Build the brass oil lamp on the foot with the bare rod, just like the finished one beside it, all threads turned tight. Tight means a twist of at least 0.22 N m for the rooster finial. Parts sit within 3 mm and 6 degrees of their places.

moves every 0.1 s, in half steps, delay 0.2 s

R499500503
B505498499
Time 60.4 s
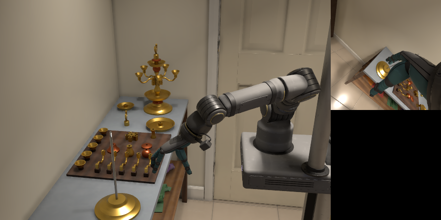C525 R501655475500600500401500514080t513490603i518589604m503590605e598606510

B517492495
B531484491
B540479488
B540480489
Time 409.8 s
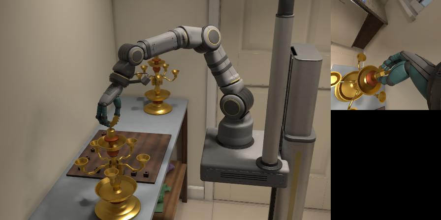C525 R455634512500600500424500435022t511521604i520555605m505556606e536586578

R496498500501552502500t504505500m500499499
R496498502501552502500
R496498502501552502500t505506499
R496498502500552500500
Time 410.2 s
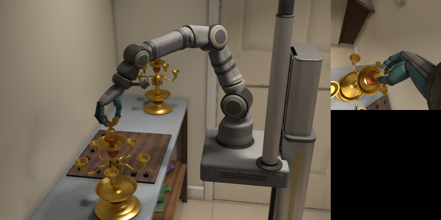C525 R454633512500600500411500455022t511521605i520555605m505556605e539585574

R496498500500550500500
R496498500500546500500t505506499
R496498500500536500500
R496498502501524502500t506507499
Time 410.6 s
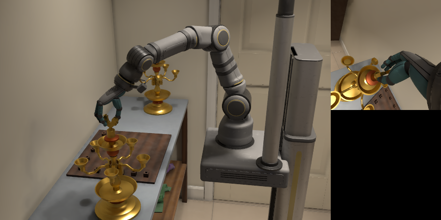C525 R454633512500600500401500484022t511521605i520555605m506556605e539585570

R496498502501516502500
R496500502500512500500
R496500502500512500500t506508498m499498500
R496500502500512500500t507508498
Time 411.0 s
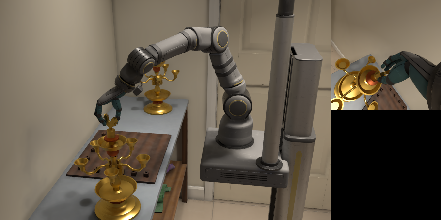C525 R454633512500600500400500498022t511521605i520555605m506557605e538585568

R496498502500518500500t507509498m499497500
R496498502500522500500m500497499
R496500502500524500500
R496500502500520500500t507509498
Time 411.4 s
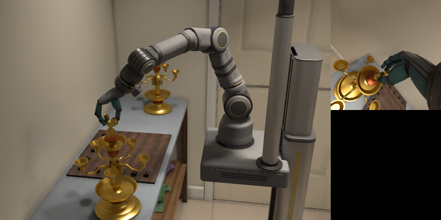C525 R454633512499600500400499505022t512522605i520555605m505556606e538585567

R496500502500516500500m499497499
R496498502500512500500t507510498
R496500502502512499500
R496500502501512497500t508510498
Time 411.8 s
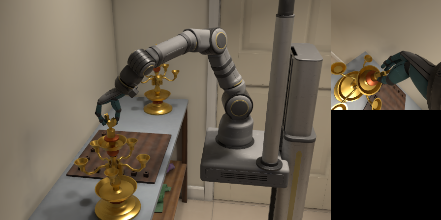C525 R454633512499600500401499516022t512522605i520555605m506556606e537586566

R499500503500500500500
Rt508511497
Rm499496498
hold
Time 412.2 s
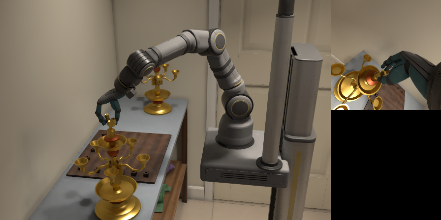C525 R454633512500600500402500519021t512522605i520555605m505556606e536586566

hold
hold
R496498502499506498500
R495498502501512497500
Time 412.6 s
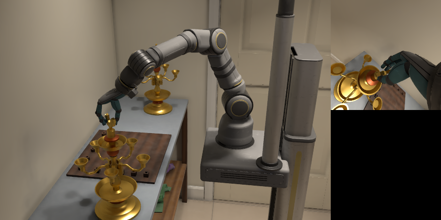C525 R454633512499600500402499517021t513523604i520555605m505557605e537586566

R495498502501518497500
R495498502501520497500t507511497m500495498
R495498502499520498500
R495498502500520500500
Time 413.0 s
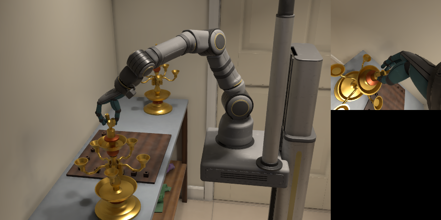C525 R454633512500600500403500523021t513522604i520555605m505556605e536587565

R495498502500520500500
R496498502500520500500t508512497m499495499
R496498502500520500500
R495498502500522500500
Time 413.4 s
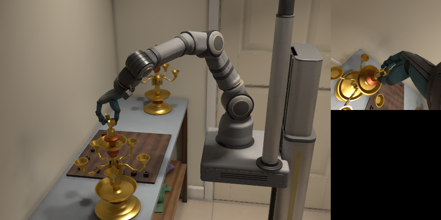C525 R454633512500600500405500533021t512522604i520555605m506556605e534588563

R495498502500522500500m499494498
R495498502500522500500
R495498504500520500500
R495500504499520498500t509513497
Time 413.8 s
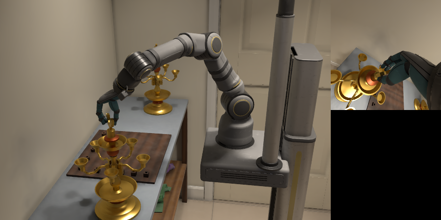C525 R453633512500600500410500543021t512522604i520555605m505556605e532589562

R495498504499520498500
R495498504501522497500
R495498504502522499500t509514497
R497500503502520499500
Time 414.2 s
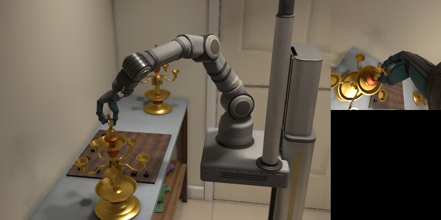C525 R453633512500600499414500551021t512522605i520555605m505556606e531590560

R495500504500516500500
Rt510515496
hold
hold
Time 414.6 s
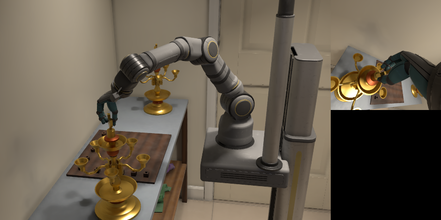C525 R453633512500600500420500559021t511522605i520555605m505556606e529592557

hold
R498500505500508500500t511515495m499493497
R500500504500512500500
R500500504501518497500t511515495
R498498505501520497500
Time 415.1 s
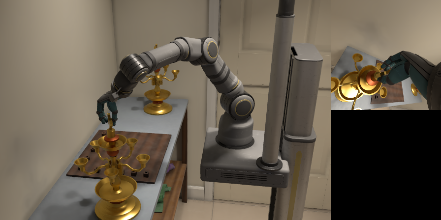C525 R453633512500600499420500560021t512522605i520555605m505556606e528592557

R498498505501522497500
R498498505500522500500m499492497
R498498505500522500500m499491497
R498498505500520500500
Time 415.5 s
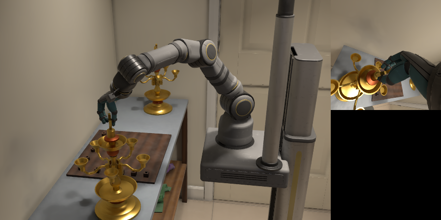C525 R453633512500600500427500568021t512523604i520555605m506557605e527594555

R498498505499516498500
Rt511515495
Rm499490496
hold
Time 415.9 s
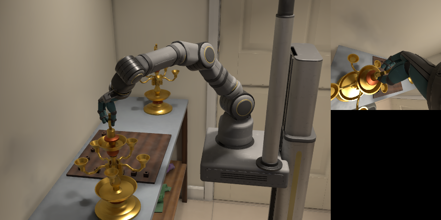C525 R453633512500600500433500574021t512523604i520555605m506557606e525596553

hold
R499498503500500500500m498489496
Rt511514495
hold
Rm498488496
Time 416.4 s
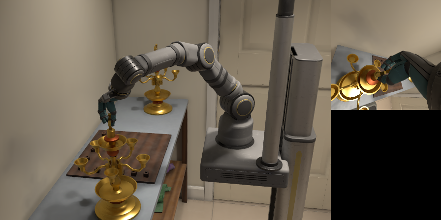C525 R453633512500600500433500574021t512523604i520555605m506557606e526596553

R499498503499498498500t512510496i500505500m498493496
R498498505499484498500t512503497i500510500m498499497
R498494505499474498500t512508497i500504500m498495497
R498484505500470500500t511501498i500506500m498501498
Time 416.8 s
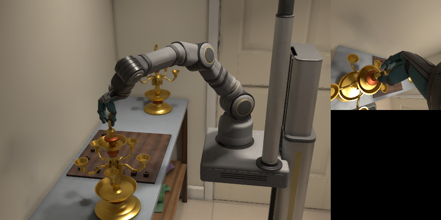C525 R453634512500600500431500573024t513522604i520560605m505557605e526595554

R500470504500474500500t510494500i500509500m498509500
R501454502500480500500t509487500i500513500m499516500
R503446501500484500500t505498500i500499500m501505501
R511440500500486500500t502495500i500501500m502505501
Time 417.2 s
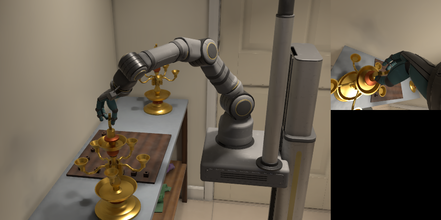C525 R453631513500600500422500563036t520516604i520568606m503563604e528593556

R525434497500484500500t494490501i500505500m502508501
R544426495500480500500t491485501i500512500m501513501
R554424493499478498500t491489500
R554432493499480498500
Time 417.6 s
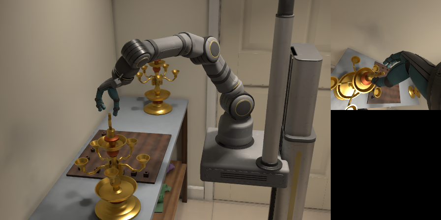C525 R456621512500600500416500555059t518504605i520576606m505576605e531590557

R543448494500484500500
R527468497500490500500t499499500
hold
hold
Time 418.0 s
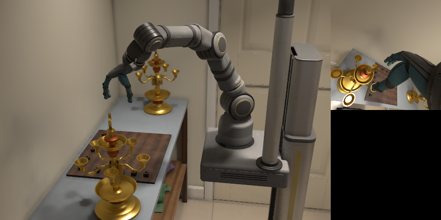C525 R463612511500600500412500547069t513499604i520581606m505581605e536588559

hold
hold
hold
hold
